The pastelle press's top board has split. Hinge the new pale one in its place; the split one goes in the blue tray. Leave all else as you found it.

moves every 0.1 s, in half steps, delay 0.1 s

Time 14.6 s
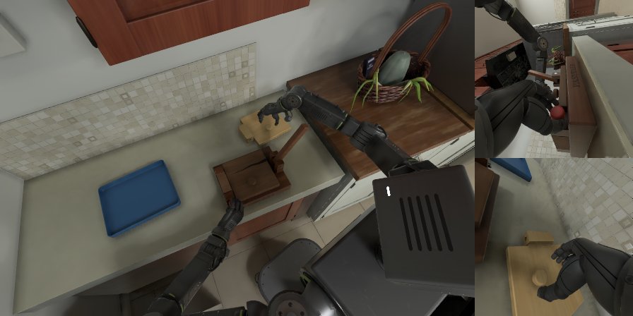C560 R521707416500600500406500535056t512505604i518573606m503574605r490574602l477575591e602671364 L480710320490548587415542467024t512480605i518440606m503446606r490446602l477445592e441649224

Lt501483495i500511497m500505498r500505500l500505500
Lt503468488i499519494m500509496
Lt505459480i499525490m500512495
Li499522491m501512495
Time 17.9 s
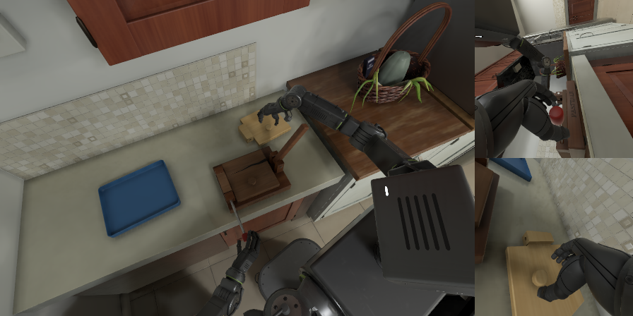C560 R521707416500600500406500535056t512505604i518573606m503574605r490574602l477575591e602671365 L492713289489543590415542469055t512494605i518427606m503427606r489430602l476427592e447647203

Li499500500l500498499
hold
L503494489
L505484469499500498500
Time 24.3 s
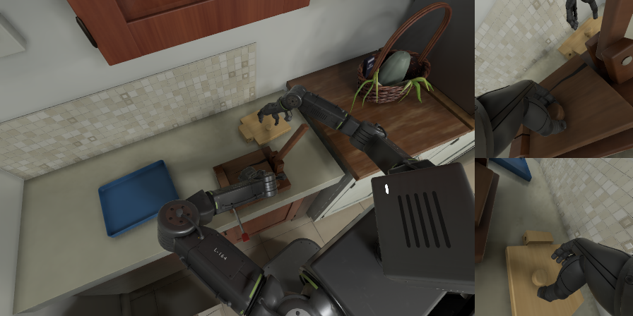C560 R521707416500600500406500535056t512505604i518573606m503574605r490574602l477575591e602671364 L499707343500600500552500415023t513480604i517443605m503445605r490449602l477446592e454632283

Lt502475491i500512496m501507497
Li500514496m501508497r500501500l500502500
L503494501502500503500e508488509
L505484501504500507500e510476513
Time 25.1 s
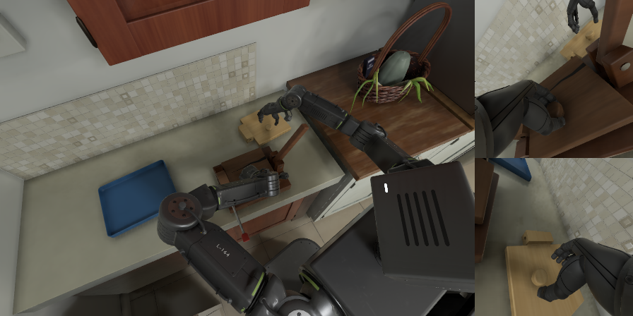C560 R521707416500600500406500535056t512505604i518573606m503574605r490574602l477575591e602670364 L500703343497600502552503415019t514476604i519443606m504445605r490450602l477449592e456627285

L499438498e504444491
L501434497e507440489
L499436498e512434488
L501444497e510444489
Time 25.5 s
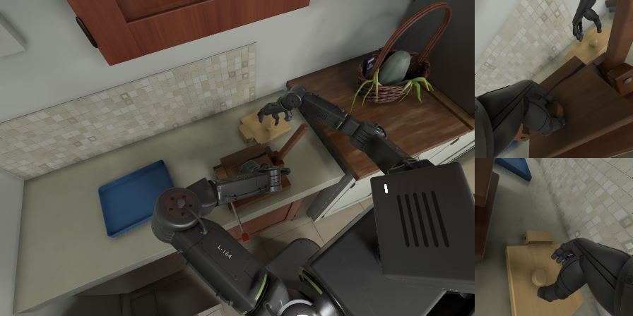C560 R521707416500600500406500535056t512505604i518573606m503574605r490574602l477575591e602671364 L500694343497600502552504415019t513476604i517443606m503446606r490450602l477449592e458617284

L501462497e508466493
Le502486496
hold
hold
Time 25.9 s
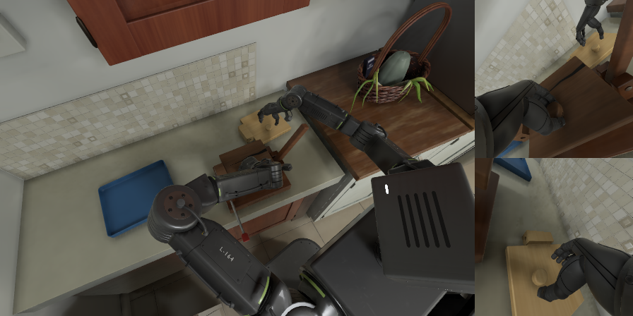C560 R521707416500600500406500535056t512505604i518573606m503574605r490574602l477575591e602671364 L500688343496600502552504415019t513476604i517443606m503446606r490450602l477449592e459609283

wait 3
L500496496
hold
hold
L470498492t501479493m501509496
L437498488
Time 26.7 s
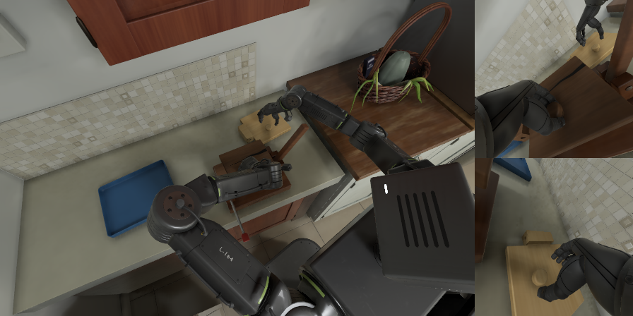C560 R521707416500600500406500535056t512505604i518573606m503574605r490574602l477575591e602671364 L500688343496600502552503415019t513476604i517443606m503446606r490450602l477449592e459609282

L401500486503498501500e451502432
L384500485e450502423
L377502484e451508417
L376502482502498499500e450528411
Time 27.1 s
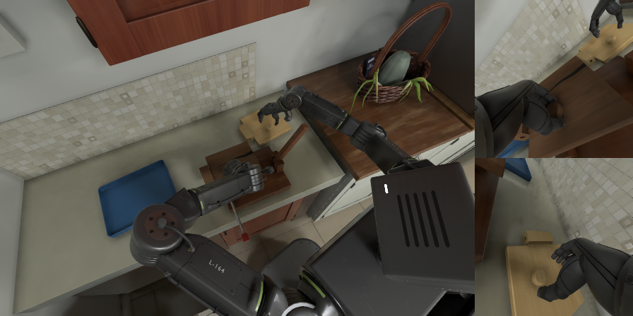C560 R521707416500600500406500535056t512505604i518573606m503574605r490574602l477575591e602671364 L483689341497600503552504415019t513476604i517443605m503446605r490450602l477449592e452610273

L374504483e454540413
L374506483503496501500e459552418
L374508483e468544426
L376510482e478538439
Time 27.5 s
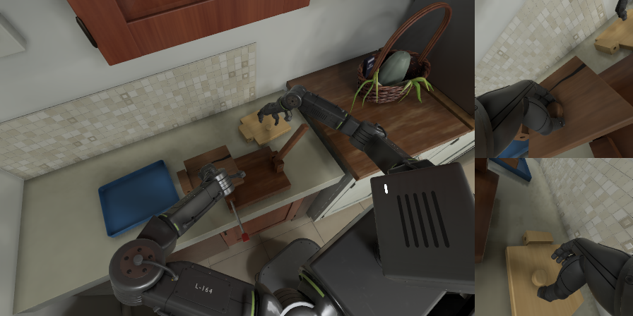C560 R521707416500600500406500535056t512505604i518573606m503574605r490574602l477575591e602670364 L462690339498600503554504416019t513476604i517443605m503446605r490450602l477449592e444615257

L377510484501498502500e483536443
L377512484500498500500
L377514484502496499500
L377516484
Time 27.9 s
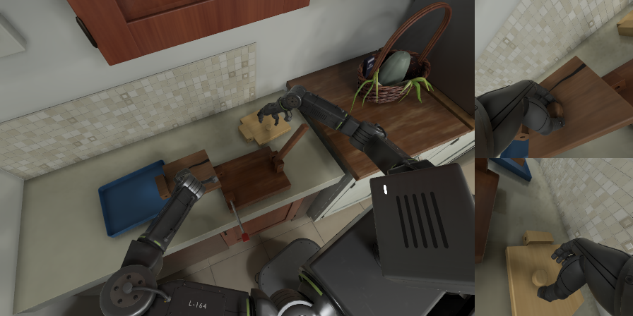C560 R521707416500600500406500535056t512505604i518573606m503574605r490574602l477575591e602671364 L440693336498600502554503416019t513476604i517443605m503446605r490450602l477449592e440621247

L378518486
L380520485e496530493
L380522485503498501500
L380524485503496501500
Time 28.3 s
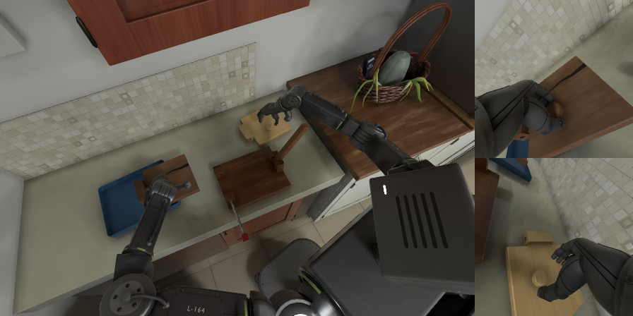C560 R521707416500600500406500535056t512505604i518573606m503574605r490574602l477575591e602671364 L418697334499600503555503417019t513476604i517443605m503446605r490450602l477449592e439625243

L381526487
L383526487
L396524489
L413518491504498502500
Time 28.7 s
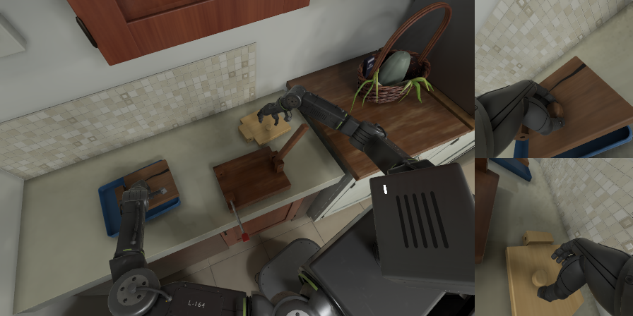C560 R521707416500600500406500535056t512505604i518573606m503574605r490574602l477575591e602670364 L397703331500600503556503418019t513476604i517443605m503446605r490450602l477449592e439631246

L448510494
hold
hold
L505494501
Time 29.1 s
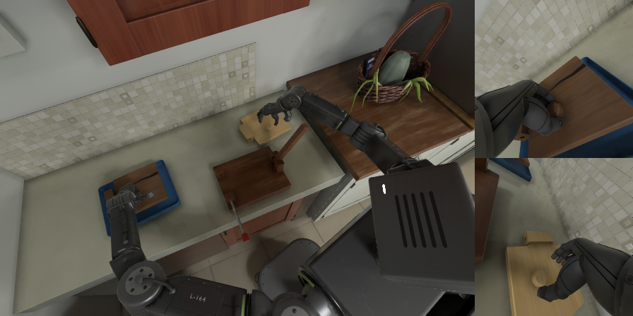C560 R521707416500600500406500535056t512505604i518573606m503574605r490574602l477575591e602670364 L388705330499600504557504418019t513476604i517443605m503446605r490450602l477449592e440637250

hold
R503502498t500504500i500498500m500497500r500497500l500496500 L503498501
R504516495t500506500i500496500m500495500r500495500l500494500 L503516501
R506534494t500506500m500495500r500495500 L503538501502498499500
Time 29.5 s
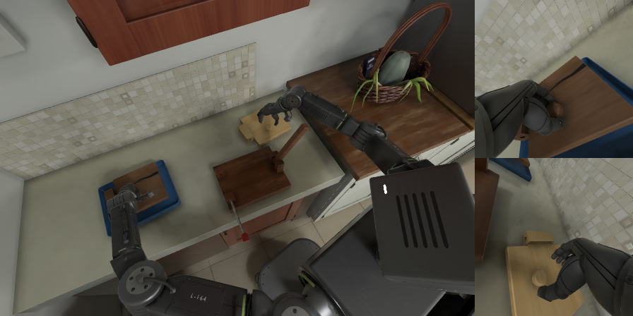C560 R521708416500600500406500535053t512507604i518572606m503572605r490573602l477573592e602670364 L388705330499600504557504418019t513476604i517443605m503446605r490450602l477449592e440637250

R506544494t500505500i500496500m500495500r500495500l500495500 L504552502
R505544497t500504500i500496500m500495500r500495500 L504552500
R503540498i500496500 L504544500
R503534498t500505500m500499500r500498500 L503532498
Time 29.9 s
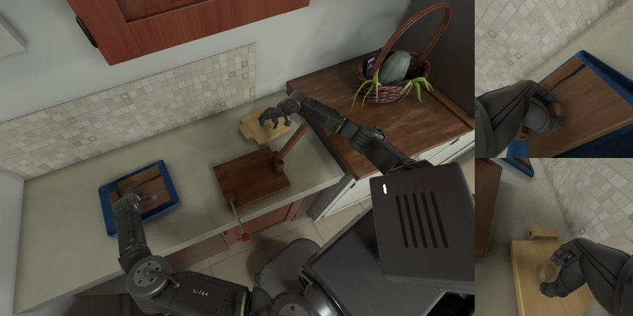C560 R521715416500600500406500535041t513513604i518567606m503566605r490566602l477567592e602673363 L388715331500600504558503418019t513476604i517443605m503446605r490450602l477449592e441642253

R502522496t501517497i500491499m500496499 L503516498
Rt500503500i500497500m500499500 L503504498
R503502498t500496500i500501500
Rt500491501m500502500
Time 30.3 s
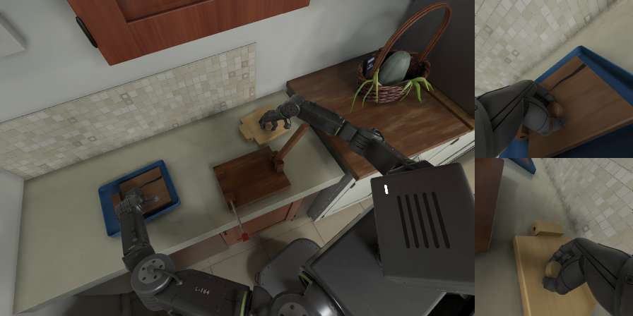C560 R521719415500600500406500535029t513521604i518561605m503563605r490565602l477567592e602674362 L388718331500600504558503419019t513476604i517443606m503446605r490450602l477449592e442645254

Rt500494501i500504500m500501500
Rt500498500 L503496498
Ri500503500 Lt500479493
hold
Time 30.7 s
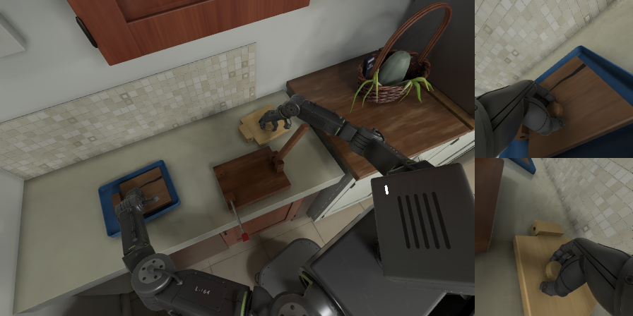C560 R521719415500600500406500535038t513513604i518564605m503565605r490565602l477567592e602674362 L388718331500600504558503419019t513476604i517443606m503446605r490450602l477449592e442646255

L502496499
L503494498
hold
hold
hold
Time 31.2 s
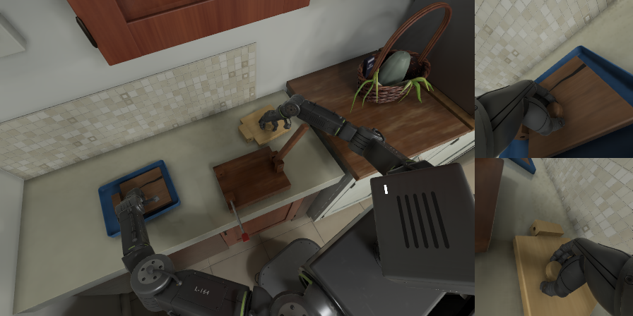C560 R521719415500600500406500535038t513514604i518565605m503564605r490565602l477567592e602675362 L388718331500600504558503419019t513476604i517443606m503446605r490450602l477449592e442645254

Rr500499500l500499500 Lt501480493
Rt500505500i500496500m500496500r500495500l500495500 L504498500500500500500t500490497i500508498m500504498
Rr500495500 Lt500501500i500499500m500500501
Ri500495500m500495500r500495500l500495500 Lm500499500r500499500l500499500
Rt500504500i500495500m500496500r500495500l500495500 Lt500502500i500498500m500498500r500498500l500498500
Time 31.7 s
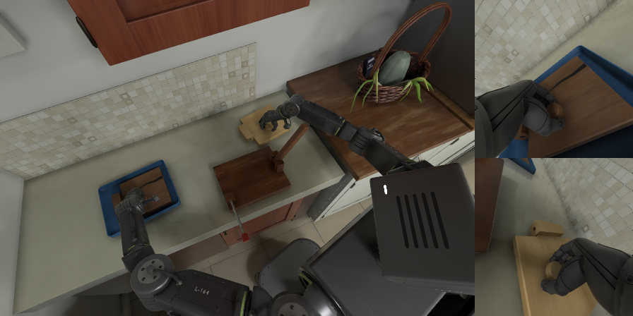C560 R521719415500600500406500535032t513518604i518563605m503561605r490561602l477562592e602675362 L388718331500600504558503419021t513477604i517442606m503446606r490450602l477449592e442645254

Ri500495500m500496500r500495500l500495500 L503498498t500502500i500498500m500497500r500497500l500497500
Rt500503500i500495500m500496500r500495500l500495500 Lt500503500i500497500m500496500r500496500l500496500
Rt500503500i500495500m500495500r500495500l500495500 Lt500510500i500492499m500489499r500488500l500490500
Rt500504500i500495500m500501500r500495500l500495500 Lt500517500i500488500m501482499r500484500l500482500
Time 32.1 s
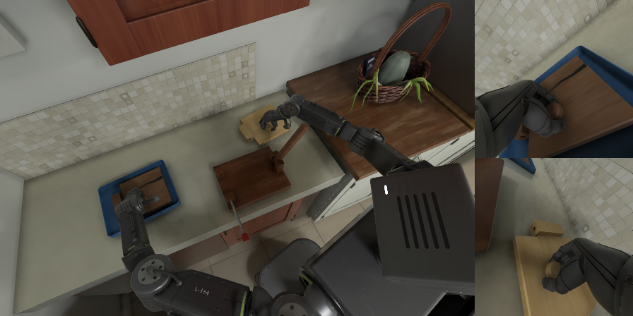C560 R521719415500600500406500535025t513521604i518558605m503557605r490555602l477556592e602674362 L388717331500600504558503419027t513479604i517439606m503442606r490446602l477446592e442645254

Rt500499500i500494500m500501500r500495500l500495500 Lt500521500i500488500r500481500l500483500
Rt500505499i500497499m500498499r500498500l500498500 Lt500518499i500493500m500492500l501489500
Rt501514496i500492497m500493498 Lt500512499
Rt502523492i500488496m500491497l500501500 Ll500498500
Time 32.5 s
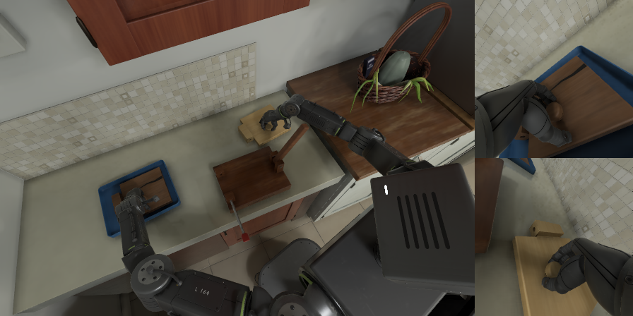C560 R521719415500600500406500535023t513521604i518557606m503557605r490550602l477551592e602674362 L388718331500600504558503419062t513501604i517426606m504426605r489427603l477427592e442645254

R503492498500500504500t502524491i499487496 L503486498t500496501l500498499
R503480498502500508500t501516496i499491498m500494499 L502468499t500492501
R503460498503500510500 L501448497t500492501
R502438499t501515496i500489497m501493498 L502436496503500501500
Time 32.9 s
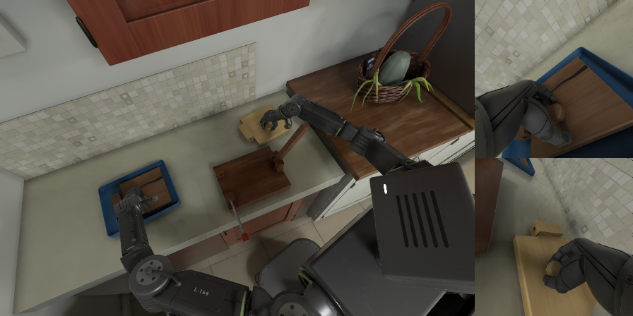C560 R522717415498600500406498535019t513525604i518557605m503556606r490551602l477552592e603675362 L388715331500600504558503419060t513498604i517426605m503426605r489426603l478427592e442644253

R502428499t501517494i500487496m501491496r500499500l500499500 L503434494
R502428499t500520492i499486495m501490495 L503436494
R501444497t501521492i499486495 L503450494
Ri499486496
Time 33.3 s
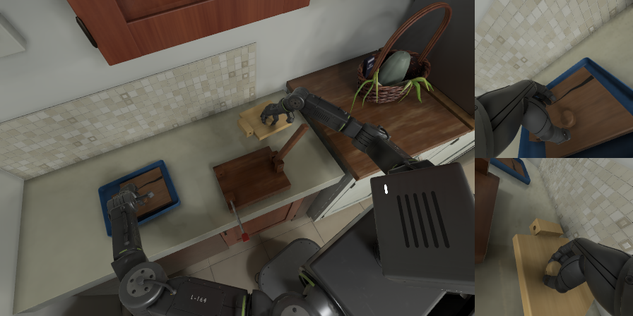C560 R522707415496600501406496535019t513525604i518556605m504556606r490550602l477552592e605672363 L388704330500600505558504419057t513496604i517426605m503426605r489426603l478427592e440639249

R502484499
hold
hold
hold
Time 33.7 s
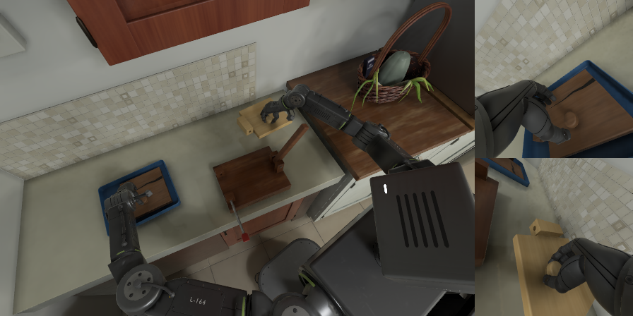C560 R521704415496600501406496535018t514525604i518556605m504556606r490550603l477551592e605671364 L388702330500600505558504419057t513496604i517426605m503426605r489426603l478427592e440637248

hold
hold
R502496496 L504496500
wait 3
R493468492503502501500 L522498490502512503500
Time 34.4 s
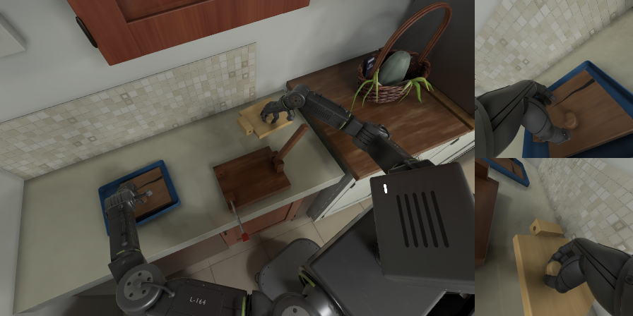C560 R521704415496600501406496535018t514525604i518556605m504556606r490550603l477551592e605671364 L388702330500600505558504419057t513496604i517426605m503426605r489426603l478427592e440637248

R479440484502504499500 L537500480504524507500
R465410472 L553500471505534509500e494492446
R458398460499504498500e469458523 L558502468508540509500
R453396448499504498500e475440529 L563502465511542510500
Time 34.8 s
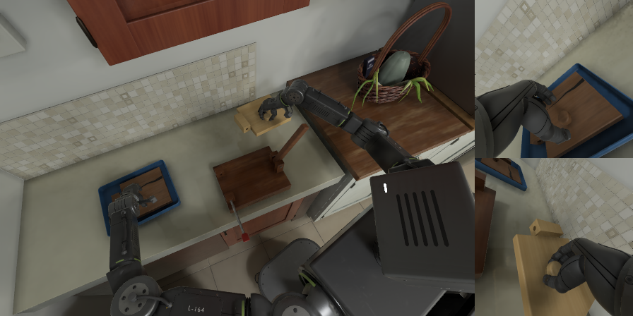C560 R518695413497600501407496536018t514525604i518556605m504556606r490550603l477551592e603669365 L394702328497600507546508412057t513496604i517426605m503426605r489426603l478427592e439636242

R452402438499504498500e482426532 L566502466513542511500
R450410427499504498500e482420529 L566502466514540512500
R451420417499504498500e485418525 L568502465517540513500
R452430407499506498500e480418521 L568502465519540512500
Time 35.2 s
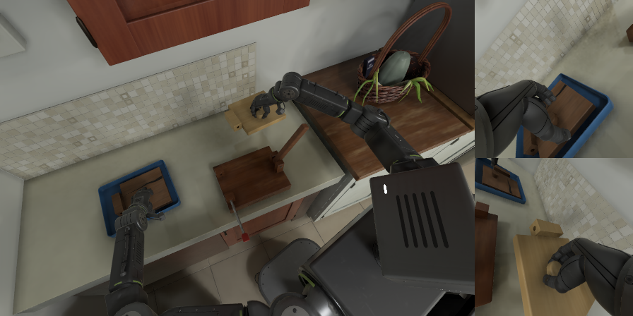C560 R509679402499600500408499539018t514525604i518556605m504556606r490550603l477551592e600658370 L404703323492598516522517404057t513496604i517426605m503426605r489426603l478427592e439637230

R455442399e475420517 L569504464520538514500
R456452394499504498500e472422512 L568504465520538514500
R458462390499504498500e465422507 L568504465523536515500
R462472388499504498500t500520493m500490496e460420503 L568504465524534516500e511524463
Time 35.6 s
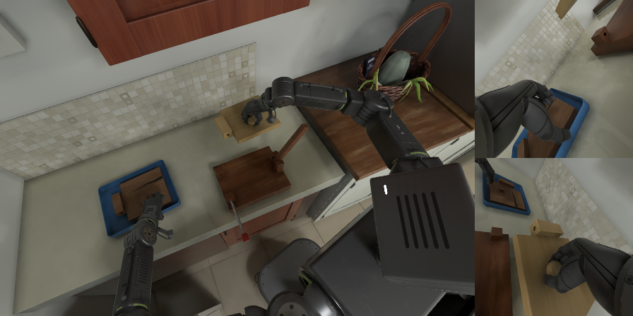C560 R500669385500600500409500542018t514525604i518556605m504556606r490550603l477551592e596644373 L415704317489595529498529404057t513495604i517426605m503426605r489426603l478427592e441640219

R466484383499504498500e457420498 L567504463525532518500e524534442
R475500382499504498500e455436494 L565502464526532520500e527538443
R482516383497504499500e455450491 L564504463527530522500
R494536395497506499500e460472491 L563502465527530522500
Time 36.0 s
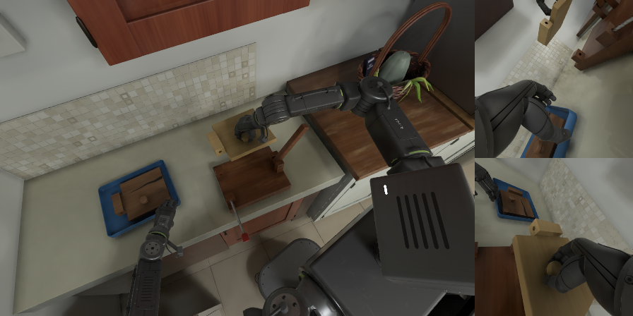C560 R494668365502600499410502544018t513525604i518556605m503556606r490550603l477551592e589631373 L426704312486588545476541412057t513495604i517426605m503426605r489426603l478427592e445645208

R506552408499504498500e465496492 L563504470524528521500
R517570423499504498500e474516495 L565504469524526521500
R526584434499504498500e482518497 L569506467525526523500
R531586447498504497500e487518498 L572508460526526524500e554562445
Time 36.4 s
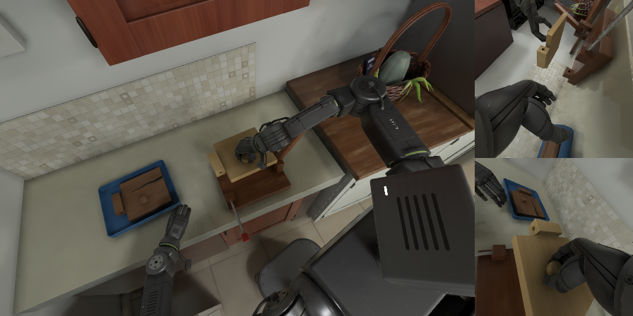C560 R495678349503600498412504547018t512525604i518556605m503556606r490550603l477551592e584628372 L437705308484579560457549424057t513495604i517426605m503426605r489426603l478427592e449649200

R533578457e492522498 L574506456526528524500e561564446
R525554471499502498500e496522500 L581506452526528524500e573570446
L586506452524526525500e582570447
L593508450525526527500e595574449
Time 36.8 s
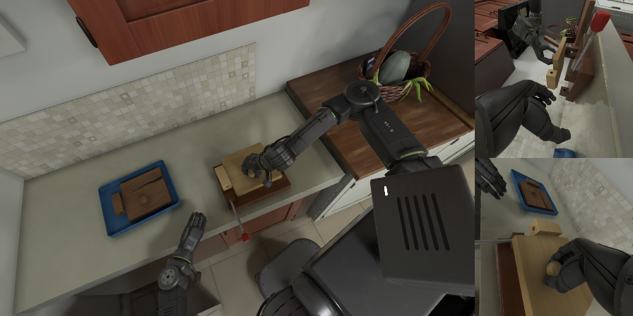C560 R499691342505600497413506548018t512525604i518556605m503556606r490550603l477551592e582632372 L449705301484566574438551440057t513495604i517426605m503426605r489426603l478427592e459660191

L601510447525526527500e611576451
L611510444524524525500e627574456
L617510443520522523500e633560459
L621510441517518520500e637544461
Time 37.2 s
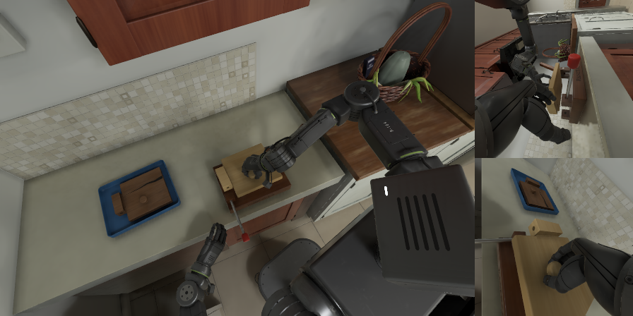C560 R500691342505600496413506549018t512525604i518556605m503556606r490550603l477551592e582633372 L466706292486552584423548458057t513495604i517426605m503426605r489426603l478427592e478672182

Rt502520493m501489495 L622510442512516516500e640530466
L613508448509512511500e630514472
L599506456506508506500e621506480
L568504469e587504491
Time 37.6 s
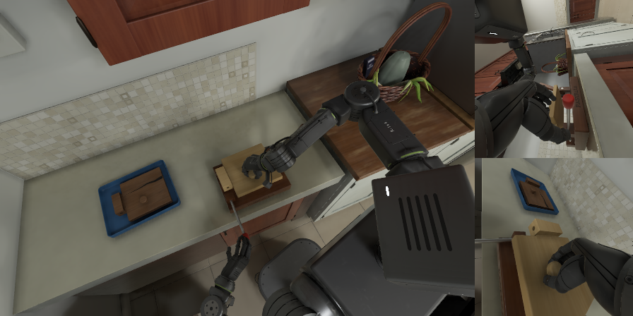C560 R500691342505600496413506549018t513525604i518556605m504556606r490550603l477551592e582633372 L486708283488544589415542468057t513495604i517426605m503426605r489426603l478427592e502678175

L538502485
hold
hold
hold
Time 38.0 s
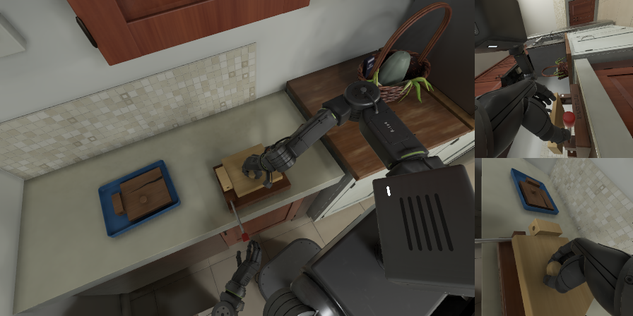C560 R500691342505600496413506549018t513525604i518556605m504556606r490550603l477551592e582633372 L493708280489543590415542469057t513495604i517426605m503426605r489426603l478427592e513678174

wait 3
L502500499
hold
hold
L504500500
hold
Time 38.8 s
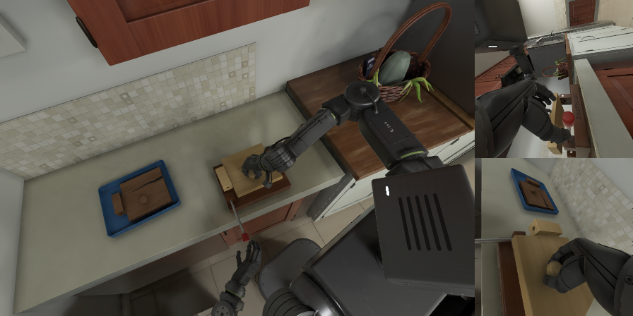C560 R500691342505600496413506549018t513525604i518556605m504556606r490550603l477551592e582633372 L492708280489543589415543469057t513495604i517426605m503426605r489426603l478427592e513678174

hold
R503508498501502502500
R505518497500504500500t503520493r500499499
R505526497
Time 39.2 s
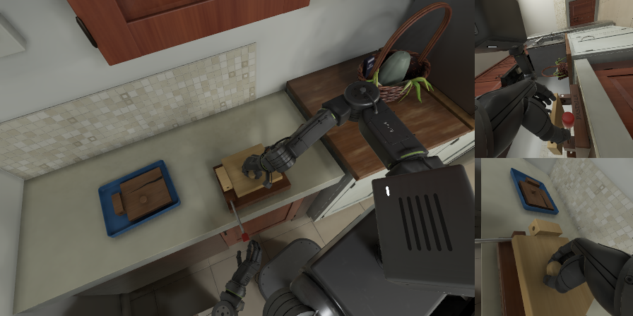C560 R500692342505600496413506549018t513525604i518556605m504556606r490550603l477551592e582633372 L493708280489543589415543469057t513495604i517426605m503426605r489426603l478427592e513678174

R503524498
R501518502
R500512504
R500508507
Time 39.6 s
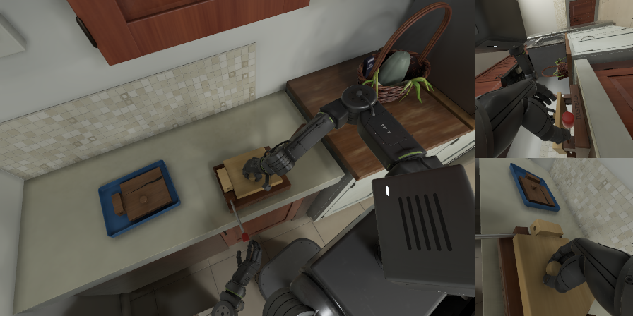C560 R500697342505600496414507550018t514525604i518556605m504556606r489549602l477551592e581636372 L493708280489543589415543469057t513495604i517426605m503426605r489426603l478427592e513678174

R498508508503502501500
R500510504505502501500
R500514500508502505500
R501520495510500506500
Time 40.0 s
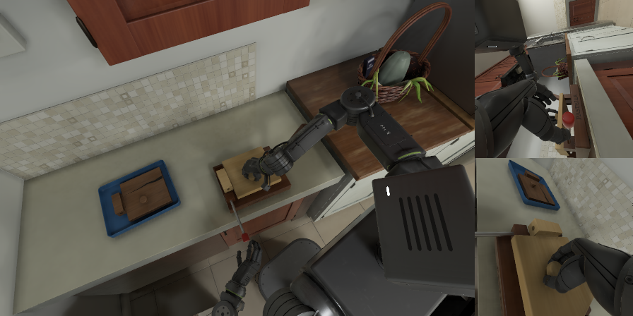C560 R499699343505600497414506551018t513524604i518555605m504556606r489550602l477551592e581637372 L493708280489543589415543469057t513495604i517426605m503426605r489426603l478427592e513678174

R500526493510500506500
R501528490511500503500e485516495
R498530489511500503500e483514494
R499526491509500504500
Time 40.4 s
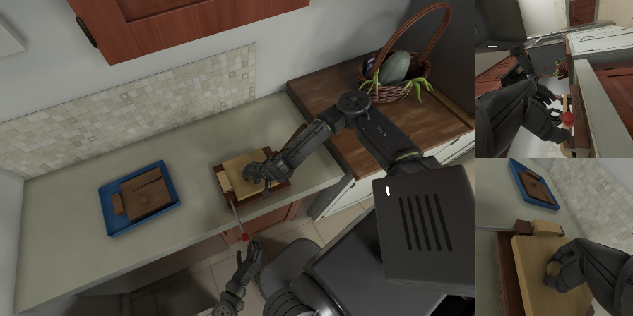C560 R499704342502600503414501551018t513524604i518555605m504556606r489550602l477551592e580641371 L493708280489543589415543469057t513495604i517426605m503426605r489426603l478427592e513678174

R500520493508500505500
hold
L502498499
Rm500489494
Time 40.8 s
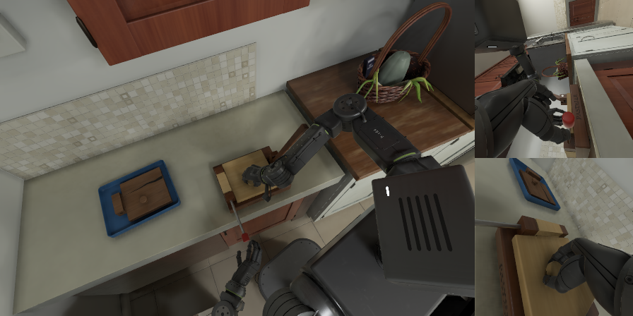C560 R499707341500600506414497550018t513524604i518555605m504556606r489550602l477551592e578643370 L493708280489543589415543469057t513495604i517426605m503426605r489426603l478427592e513678174

hold
hold
R502496499
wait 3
R502498499500500500500t503517494i499489496m500490495r500501500 Lt500498500i500501500m500502500r500501500l499499499
Rt501507498i499495499m500496498r500501500 Lt500495500i500507500m500505500r500507500l499502499
Rt500499500i500501500m500501500 Lt500495500i500505500r500510500
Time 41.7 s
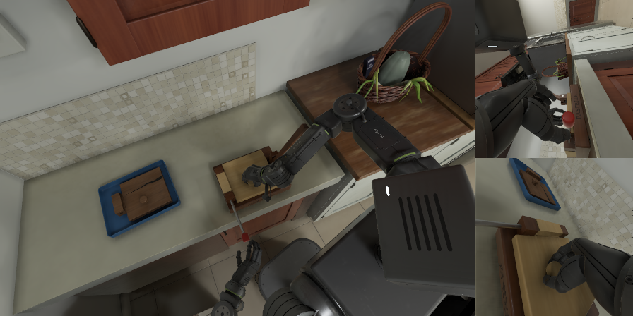C560 R499707341501600506414498550018t513524604i518555605m504556606r489550602l477551592e578643370 L493708280489543589415543469055t513495604i517427605m503427605r489426603l478428593e513678174

Rt500499500m500501500r500501500l500501500 Lt500495500i500505500m500505500r500505500
Rt500498500i500502500m500502500r500502500l500503500 Lt500495500i500505500m500505500r500504500l500503500
Rt500498500i500502500m500502500r500503500l500504500 Lt500495500m500505500l500504500
Rt500496500i500504500m500504499r500505500l500506500 Lt500499500i500501500m500500501
